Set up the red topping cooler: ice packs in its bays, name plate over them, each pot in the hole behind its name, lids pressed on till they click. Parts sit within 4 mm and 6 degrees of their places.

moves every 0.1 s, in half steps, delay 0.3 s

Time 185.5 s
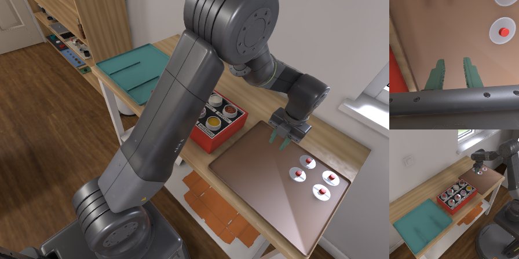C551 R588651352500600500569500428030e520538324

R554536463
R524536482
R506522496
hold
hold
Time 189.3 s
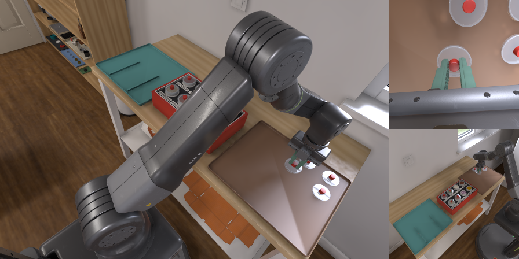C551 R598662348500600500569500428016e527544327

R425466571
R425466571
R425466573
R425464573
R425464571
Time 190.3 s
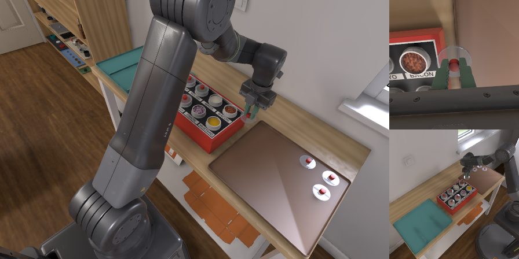C551 R558643388500600500569500428016e499533337

R425484571
R431502567
R455522545
R480534516
R496524500
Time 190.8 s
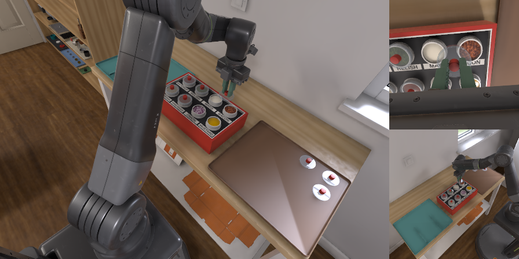C551 R538637408500600500569500428016e489534344

R500506498
hold
hold
hold
hold
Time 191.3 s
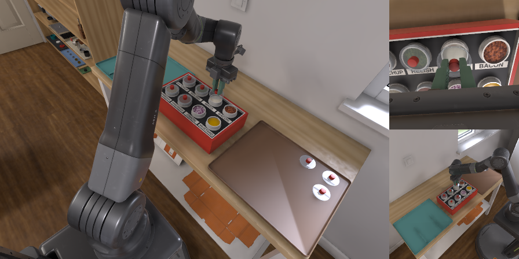C551 R534642412500600500569500428016e489535347

R502500494
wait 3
R500514498
R500528500
R500530500
R500520498
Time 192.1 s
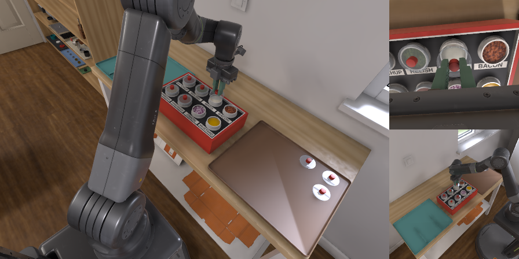C551 R534643412500600500569500428016e489536347

R500508496
hold
hold
R500504498
R500512498
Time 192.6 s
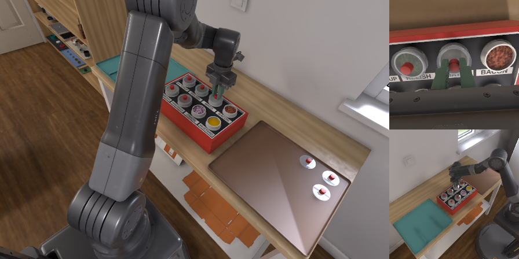C551 R534648412500600500569500428016e490537349

R500516496
R500522496
R500524496
hold
hold
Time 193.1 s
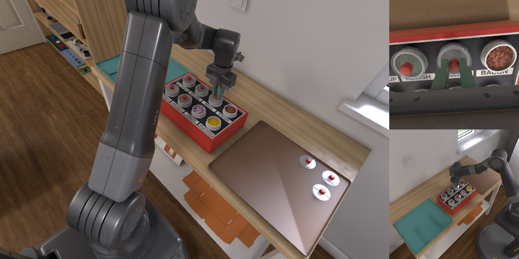C551 R534649412500600501569501428016e490538350

R500510496
R500502496498500500514
R500500496
hold
hold
hold
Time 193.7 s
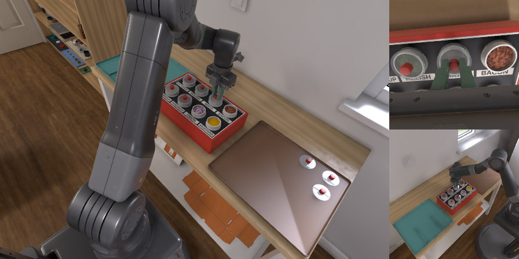C551 R534649412500600500569500428016e490538349

hold
R498494498
R500476498
R504456494
R526442480
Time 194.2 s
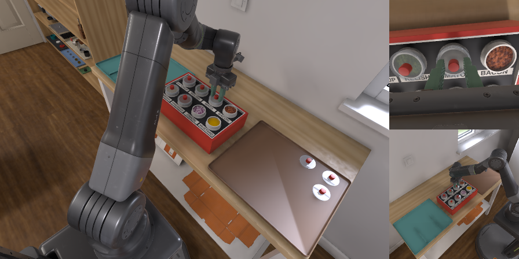C551 R534649412500600500569500428030e490538349

R552444463
R577466447
R589494439
R593512435
R593518435
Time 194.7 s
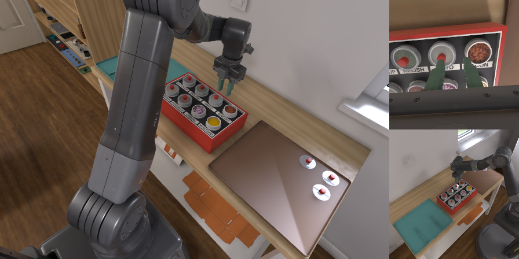C551 R544637405500600500569500428030e493534342

R591518435
R591518435
R591518435
R591518437
R591520437
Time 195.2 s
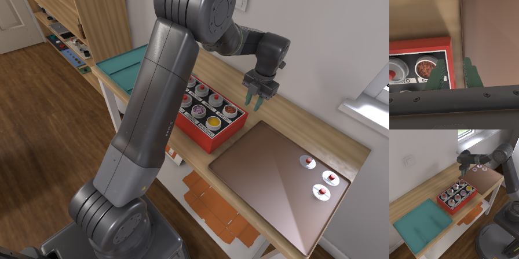C551 R570642388500600500569500428030e506537338

R591520437
R591518437
R591518437
R591520437
R591524437
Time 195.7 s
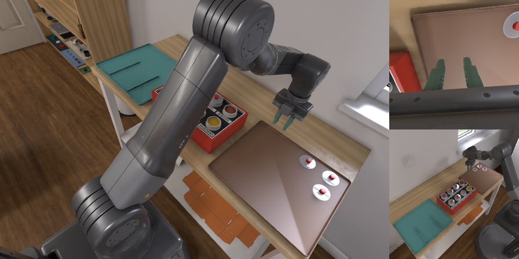C551 R595647371500600500569500428030e522544334

R587532439
R579540445
R552544463
R522542484
R504524496
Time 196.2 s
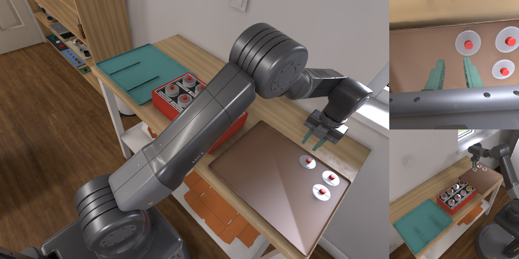C551 R619655355499600500569500428030e539557329

hold
R496498500
hold
R498500500
R498510500
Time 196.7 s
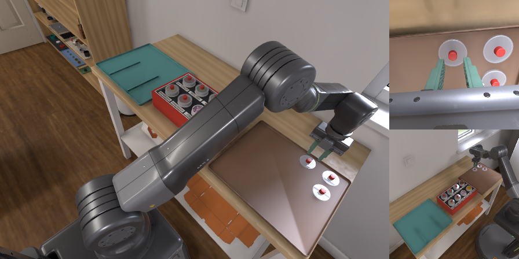C551 R622661353500600500569500428030e542561329

R498520500
R496532500
R496538500
R496534500
R498524500
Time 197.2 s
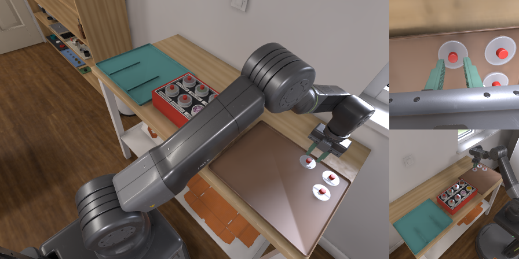C551 R622666353500600500569500428030e543563330

hold
hold
R498498500500500500478
hold
hold
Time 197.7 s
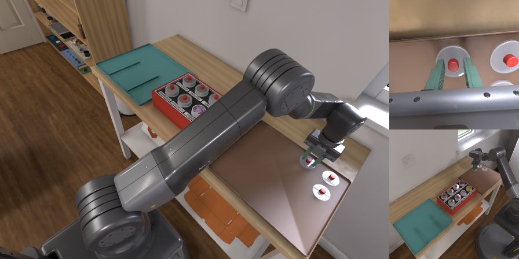C551 R622671353500600500569500428030e545566331

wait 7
R496498500
hold
hold
hold
R492482502
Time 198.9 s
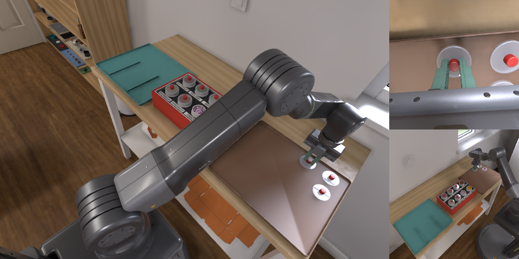C551 R622671353500600500569500428016e545566331

R484462506
R456450517
R426450529
R408454537
R402462537
R400470537
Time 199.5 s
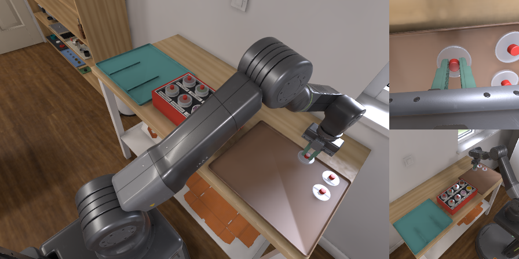C551 R613663357500600500569500428016e537556331

R400470537
R402470537
R402472537
R402472537
R402472537
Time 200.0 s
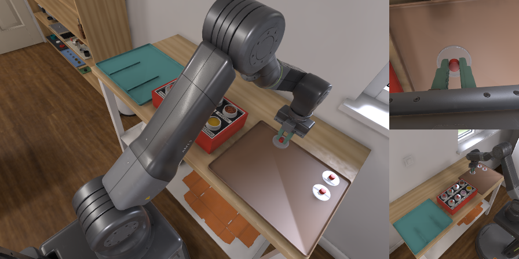C551 R587654367500600500569500428016e519542333

R402470537
R402472537
R402472537
R402472535
R402470535
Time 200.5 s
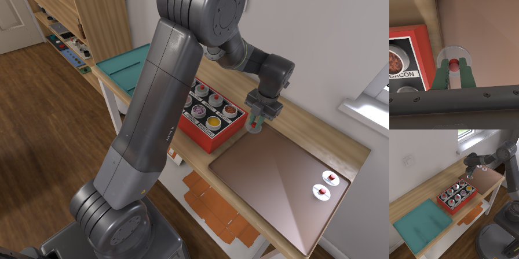C551 R561647377500600500569500428016e502532333

R402470537
R402472537
R402476537
R402486535
R408498533
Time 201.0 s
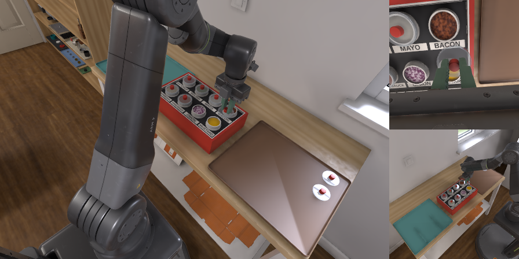C551 R535639388500600500569500428016e486526331

R438516523
R472530508
R494522502
R498508498
hold
